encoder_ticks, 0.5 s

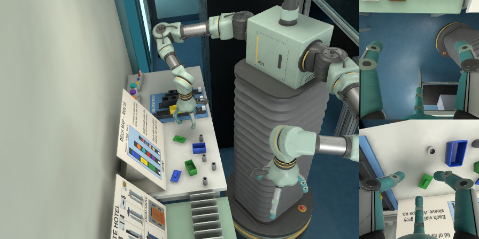R joints 83 49 -110 125 95 -85 83, 381 -221 104, 1 1 -100, 93 36 1, 66, tips 0 -41 146, 35 20 147, -36 21 147. L joints 83 65 -75 105 -133 124 -93, 455 382 270, 0 0 -100, 0 -100 0, 142, tips 0 82 147, 71 -41 147, -71 -41 147. Torso joints 511. Base. Camera 962 723 1136, -36 -64 -67, -81 57 -11
2997,2609,796,3469,3133,1078,2996,66,0,-41,146,35,20,147,-36,21,147,2997,2786,1196,3245,530,3454,989,142,0,82,147,71,-41,147,-71,-41,147,511,0,0,2048

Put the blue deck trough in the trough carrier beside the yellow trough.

2953,2392,819,3335,3147,1068,2709,66,0,-41,146,35,21,147,-36,21,147,2997,2786,1196,3247,531,3454,990,142,0,82,147,71,-41,147,-71,-41,147,511,0,0,2048
